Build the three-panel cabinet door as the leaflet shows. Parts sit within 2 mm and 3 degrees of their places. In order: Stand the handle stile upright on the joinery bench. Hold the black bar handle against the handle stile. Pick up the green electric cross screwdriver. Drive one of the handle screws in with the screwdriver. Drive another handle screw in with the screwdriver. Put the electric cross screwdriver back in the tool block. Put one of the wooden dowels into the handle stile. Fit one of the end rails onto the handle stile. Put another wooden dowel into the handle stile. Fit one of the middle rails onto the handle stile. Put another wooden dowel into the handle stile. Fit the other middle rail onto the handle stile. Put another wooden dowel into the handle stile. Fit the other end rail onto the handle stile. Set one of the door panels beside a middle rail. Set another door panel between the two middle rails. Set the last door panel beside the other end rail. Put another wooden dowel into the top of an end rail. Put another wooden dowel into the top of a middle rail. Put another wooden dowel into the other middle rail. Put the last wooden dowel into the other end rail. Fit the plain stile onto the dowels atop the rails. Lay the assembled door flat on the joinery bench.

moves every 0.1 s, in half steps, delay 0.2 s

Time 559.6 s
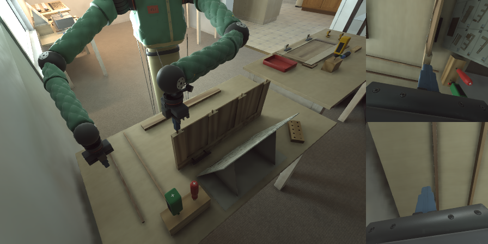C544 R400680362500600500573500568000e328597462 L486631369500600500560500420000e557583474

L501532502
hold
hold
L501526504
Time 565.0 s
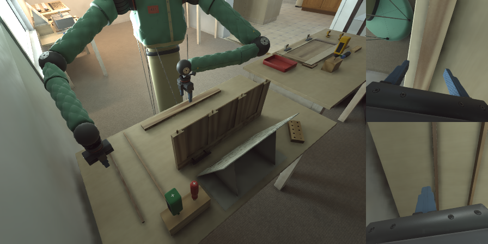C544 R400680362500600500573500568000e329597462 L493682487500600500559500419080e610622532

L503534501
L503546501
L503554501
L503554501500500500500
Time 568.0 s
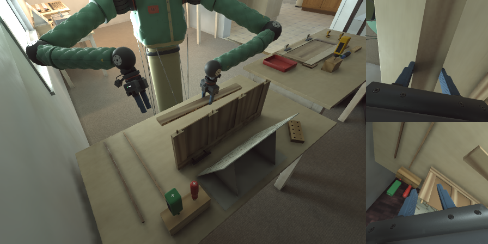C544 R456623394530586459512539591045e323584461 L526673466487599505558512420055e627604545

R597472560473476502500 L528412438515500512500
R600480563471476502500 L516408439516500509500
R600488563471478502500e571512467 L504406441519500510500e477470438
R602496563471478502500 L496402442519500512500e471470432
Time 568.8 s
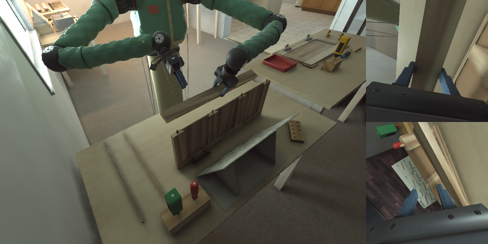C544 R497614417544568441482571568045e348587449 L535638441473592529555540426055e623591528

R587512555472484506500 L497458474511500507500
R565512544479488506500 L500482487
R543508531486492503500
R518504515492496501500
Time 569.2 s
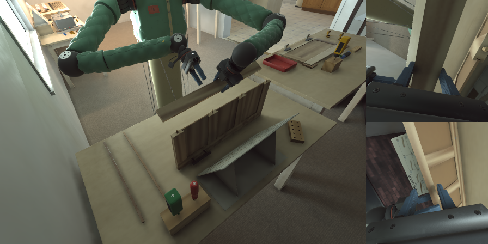C544 R517616429549557434471582549045e367592445 L534625432468585541552552432055e616588517

L496498501500502500500
hold
L496498501
hold
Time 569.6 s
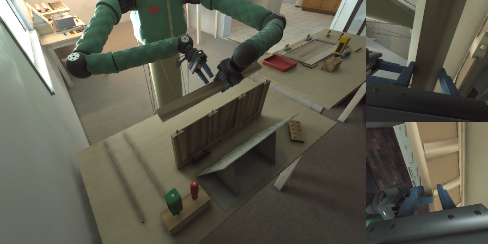C544 R523617433551553432468585542045e373594444 L535624431468585542551553432055e616587517

hold
hold
R494502502 L497498503
hold
L496498501
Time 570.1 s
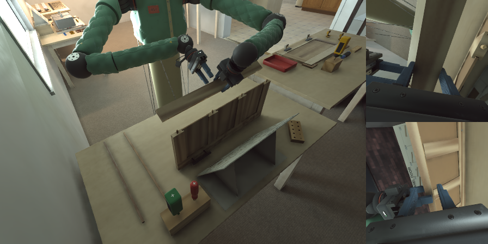C544 R523617433551553432468585542045e373594444 L534624431468585542551553432055e616587516

R499500503
hold
R500502500
R504506494
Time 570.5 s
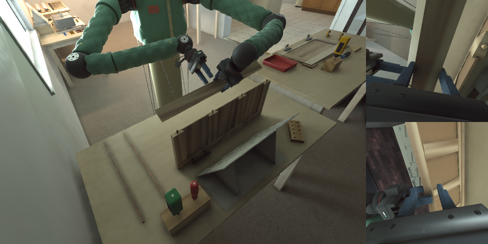C544 R523617433551553432468585542045e372594444 L534624431468585542551553432055e616587516

R512514485
R519522476
R522526468e516504498
R526528467
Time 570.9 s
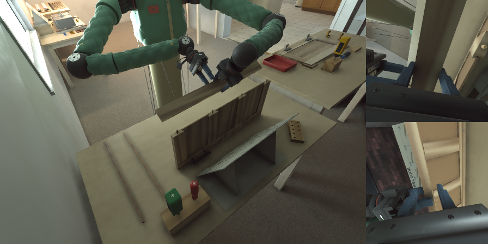C544 R525619431551553432468585542045e374594444 L534624432468585542551553432055e616587516

R521522471
R516518481
R507508489
R501504497
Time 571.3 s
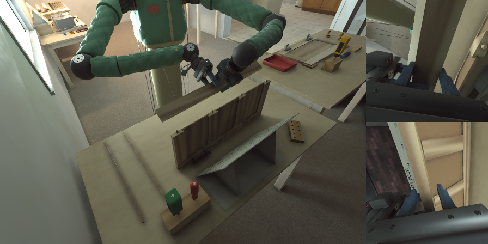C544 R530624424551553432468585542045e378596444 L534624431468585542551553432055e616587516

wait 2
R496500501500500500460
R496500501500500500460
R498500501500500500460
R499500503500500500461
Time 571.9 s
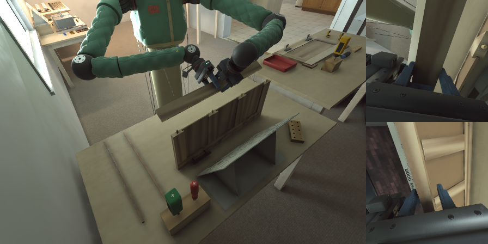C544 R531625423551553432468585542045e378596444 L534624432468585542551553432055e616587516

hold
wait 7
L496500501500500500525
hold
hold
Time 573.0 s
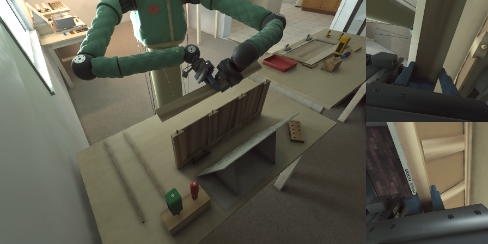C544 R531625423551553432468585542019e378597444 L534624432468585542551553432055e616587517

hold
L499500503
hold
hold
hold
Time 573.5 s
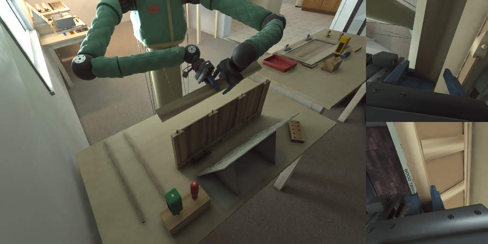C544 R531626423551553432468585542019e379596444 L534624431468585542551553432080e616587516

L500494500e497488492
L504482494e502464489
L514464486e503452486
L525446482499498498500e501458487
R498496501503500501500 L541440489497492492500e512462504
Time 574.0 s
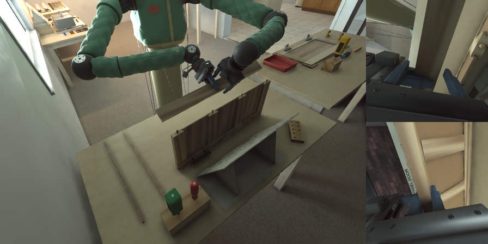C544 R531626423551553432468585542019e379596444 L535622430468585542551553432080e616584516

R499494498506500504500 L557446509495486487500
R501490491512500508500 L572458529494480483500
R503488484518500515500 L583472546490476480500
R501486480524500519500 L590478552490474478500
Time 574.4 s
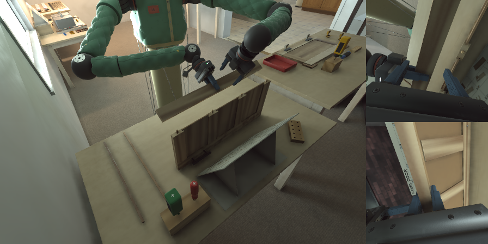C544 R531625422550556434466583545019e379595443 L545610430471588538559548435080e620575518

R500484477528500519500 L593480555490472478500e554470582
R497484475529502521500 L590480554490470478500e551468586
R496484472529502521500 L590482554490470478500e548470589
R498486473530500523500e540456487 L591480556488470479500
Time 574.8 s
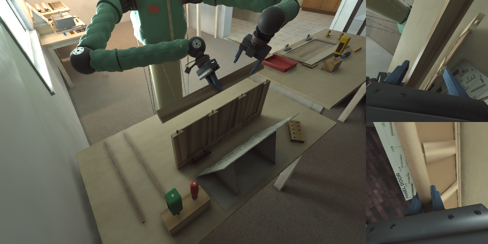C544 R532623418541573445456568558019e383587441 L564606440478594527576534445080e632569534

R499488475530500523500e545460490 L590480554489470481500
R501486474530502523500e552464491 L590482554487470481500
R507490478530502523500e556474494 L586490554487470481500
R513490483529500521500 L574502549487472483500
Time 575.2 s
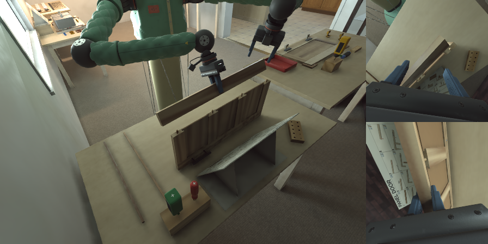C544 R532620412527589463446546571019e390578438 L583602451487598515591517462080e641563554

R517492489529500521500 L561520544486472484500
R520496497527502522500 L545532535487476488500
R523500504527502520500 L528530524493484492500
R522508509524500519500 L516520513496490495500
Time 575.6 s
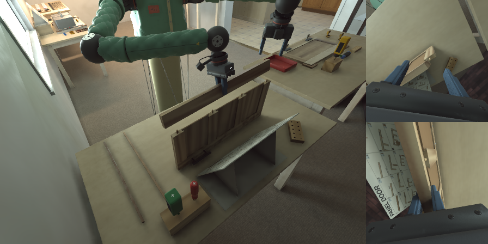C544 R535619408513598483441521578019e402573437 L598604460497600503598503480080e647561573

R517518511517500513500
R508526510509500507500
R500532506503500503500
R497528503
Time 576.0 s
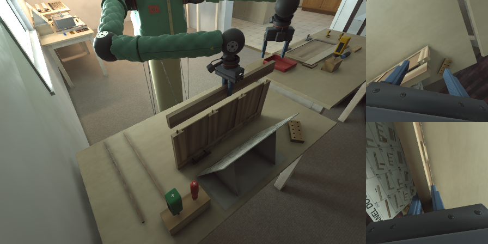C544 R540622410501600499440502580019e416573438 L602607462500600500599500486080e648561579

R499520503 L497500503
R498510501
hold
R496500501
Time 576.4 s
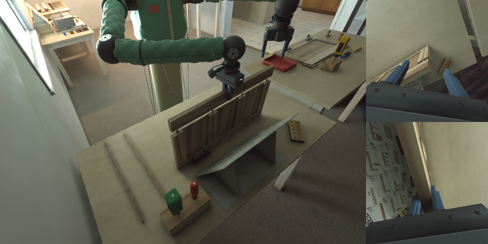C544 R541627410500600499440501580019e417576439 L602607462500600500599500486080e648561579

hold
R497498503502500499500
hold
hold
R498500501
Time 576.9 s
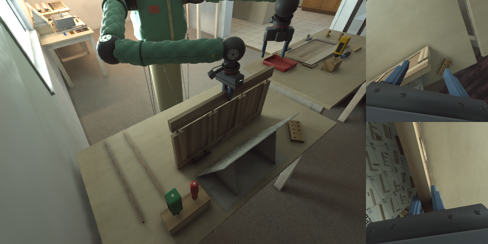C544 R540628410500600499440500580019e417576439 L602607462500600500599500486080e648561579

R499502503
R500506504
R500508504
R499510503e507500502
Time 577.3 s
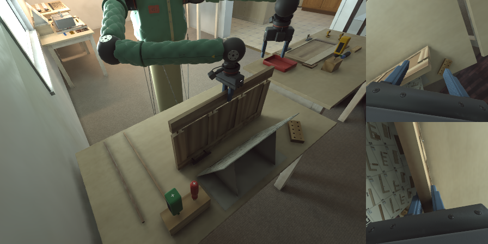C544 R541628410500600500440500580019e418577439 L602607462500600500599500486080e648561579

R499510503
R496510501
R497510503
R496510501
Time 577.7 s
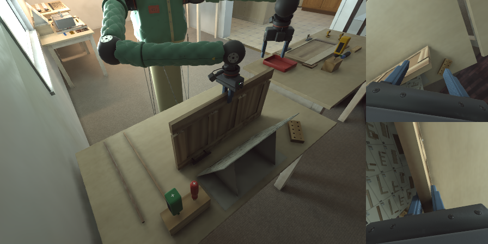C544 R541631410499600500440500580019e418577439 L602607462500600500599500486080e648561579

R498512501
hold
hold
hold
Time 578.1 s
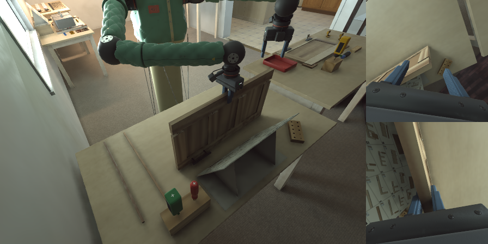C544 R541631410500600500440500580019e418577440 L602607463500600500599500486080e648561579

R498498501
hold
hold
hold
R497496503500500500500
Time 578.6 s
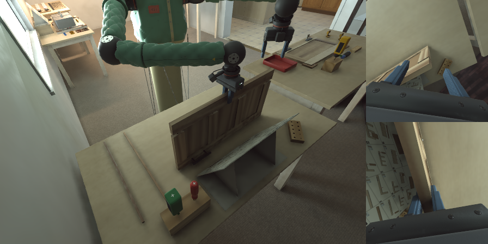C544 R541631410499600500440500580019e419577440 L602607462500600500599500486080e648561579

hold
hold
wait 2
R496498501500500500526 L486496490499500498460
L474492476499500498460
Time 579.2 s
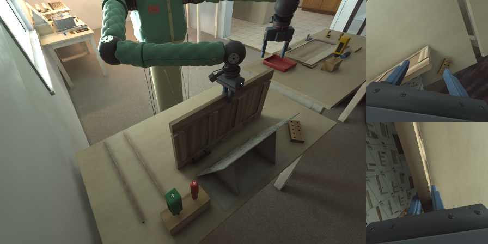C544 R541631410499600500440499580019e418577440 L602607462500600500599500486080e648561579

R496496501 L453490453500500500460
R497492503499500498500 L438494437500500500460
R497474503 L428508426500500500460
R496452501 L429524428500500500460
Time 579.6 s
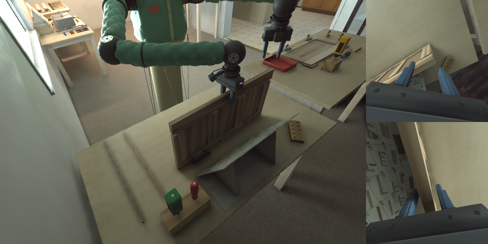C544 R541631410499600500440499580045e418577439 L597606457500600500599500486043e647562572

R495434498 L438542442e473520421
R488430496 L455550459
R470432483 L475542479
R452440469 L487528494
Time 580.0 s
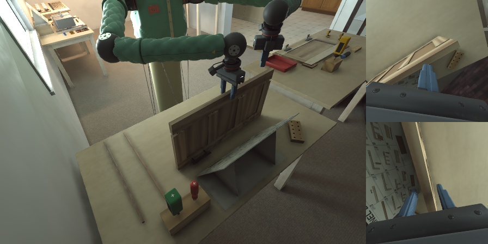C544 R541623410500600500440500580045e418573439 L584610443500600501599500486000e641566554

R433454452e454470491 L496514500
R422466444
R413480438 L498500501
R411492439
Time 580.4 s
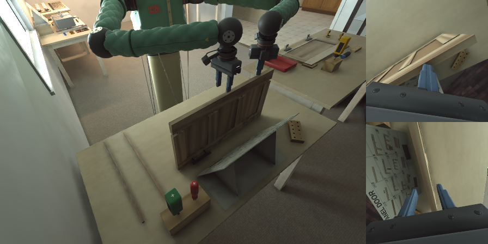C544 R532610404500600500440500580045e411567437 L581617440500600500599500486000e640568551

R411506437 L499500503
R417522443
R434536454e460510502
R452542469e477514502
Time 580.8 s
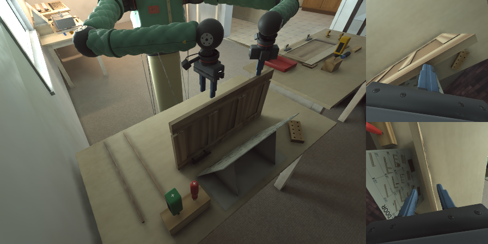C544 R515608391500600500440500580045e398566436 L581617440500600500599500486000e640568551

R475536484
R487526494
R496514500
R496504501
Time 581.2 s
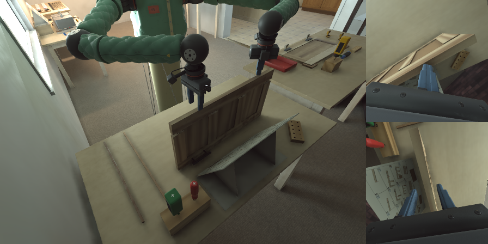C544 R505615383500600500440500580045e391568436 L581617440500600500599500486000e640568551

hold
hold
R499500503500500500460
R499500503500500500460
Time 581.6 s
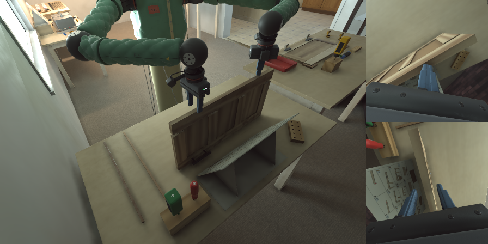C544 R504617383500600500440500580045e390569437 L581617440500600500599500486000e640568551

R498500501500500500460
R496500501500500500477
hold
hold
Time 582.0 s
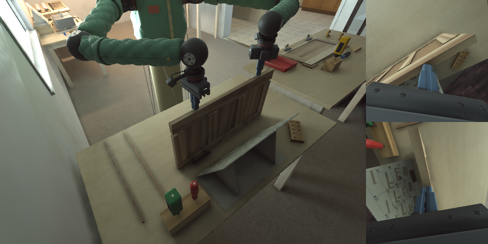C544 R505617383500600500440500580000e390569437 L581617440500600500599500486000e640568551

hold
R497504503 L496504501
R497510503 L496510501
R497518503 L498516501
R496522501 L499520503
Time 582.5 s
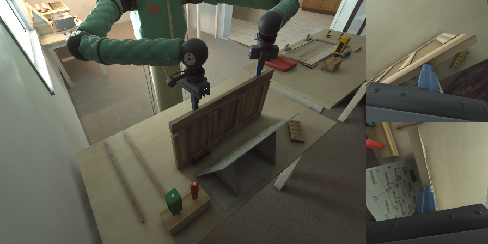C544 R505617383500600500440500580000e390570437 L581617440500600500599500486000e640568551

R496524501 L497524503
R497524503 L497524503
R497532503 L497530503
R496538501 L498538501
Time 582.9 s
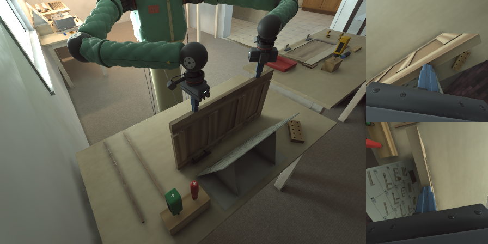C544 R504620383500600500440500580000e390571437 L581620440500600500599500486000e640570551

R498544501 L498542501
R498548501 L498546501
R496548501 L498548501
R496550501 L498548501
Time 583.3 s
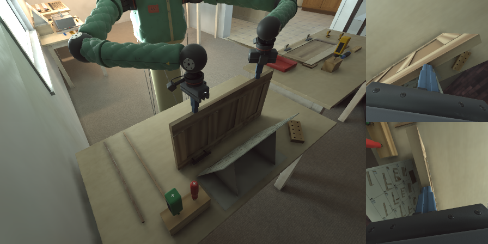C544 R504622383500600499440501580000e391572437 L581622440500600499599500486000e639570551

hold
hold
hold
R497548503 L497548503
R497550503
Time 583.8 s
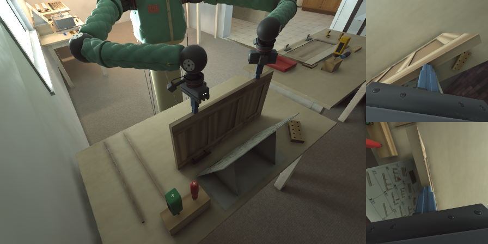C544 R504622383500600499440501580000e391573437 L581622440500600500599500486000e639571550

R497552503 L497552503
R496556501 L497554503
R496558501 L497556503
R496560501 L496556501
R496560501
R497560503
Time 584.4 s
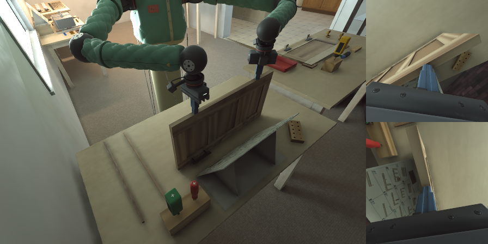C544 R504623383500600499440501580000e392573437 L581623440500600500599500486000e639571550

hold
hold
R497560503 L497556503
R497562503 L497558503
R496564501
L498558501
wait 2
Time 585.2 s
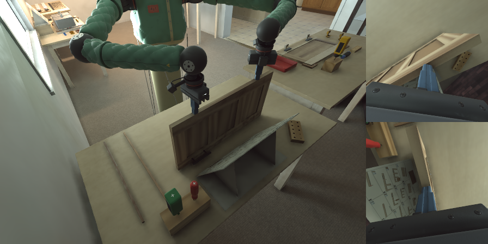C544 R504623383500600499440501580000e392574437 L581623440500600500599500486000e639571550

R496558501 L497552503
R497550503e495516504 L497544503
R496534501e494506502 L496528501
R496516501 L497508503
R494492502 L497486503500502500500
R492470503500498500500 L498462505500506500500
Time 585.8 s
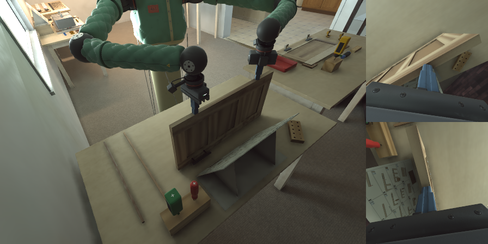C544 R505623383500600500440500580000e391573437 L581623440500600500599500486000e639571550

R488450502497490499500 L500446511497514499500e503474501
R485446499497480499500 L503450514497522499500e503476503
R478460493499470498500 L508470516500530500500e504482505
R475480486502464499500 L511486513500536500500
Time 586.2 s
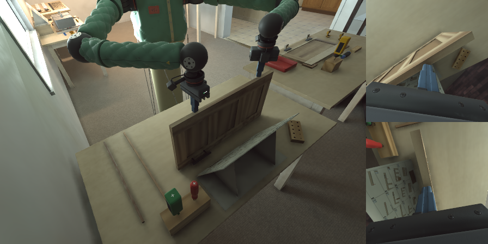C544 R504618382500600500438500578000e390570437 L581617440500600500598500481000e640569551

R473490480500462500500 L515494512500540500500
R471494479500462500500e491484499 L516494513500542500500
R470494481500460500500e491486499 L516494515500542500500
R468496482500460500500 L514496516500540500500
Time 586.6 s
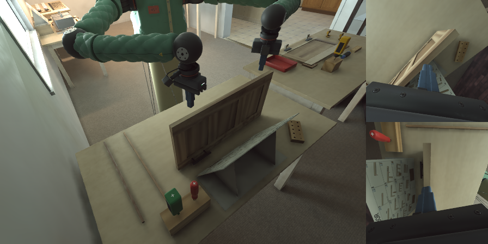C544 R500612380500600500421500562000e387567436 L584612442500600500591500458000e641566555

R468500482500460500500 L516498515500540500500
R469502479500462500500 L516498515500538500500
R469504479500462500500 L517500517500538500500
R469504479500462500500 L517500517499540498500
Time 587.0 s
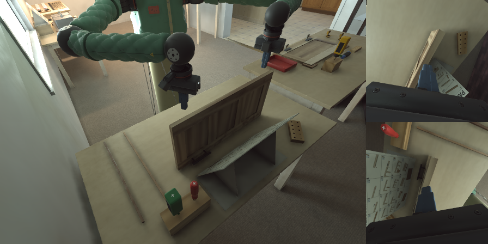C544 R494610375500600500407500537000e383564436 L588611445500600500574500433000e643565559

R470506481499462498500 L517500517499540498500e505490513
R470506481499460498500 L516502515500540500500
R467508480500460500500e496494500 L516502515500540500500
R469508479498460501500 L516502515500540500500
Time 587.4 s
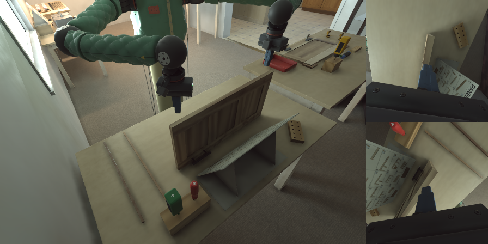C544 R488610371500600500401500510000e380564437 L592610448500600499553499415000e644564563

R470512481498460501500 L517502517500540500500
R470514483500462500500 L517504517500540500500
R472514481500462500500 L517506517500542500500
R472518483500462500500 L517506517500540500500
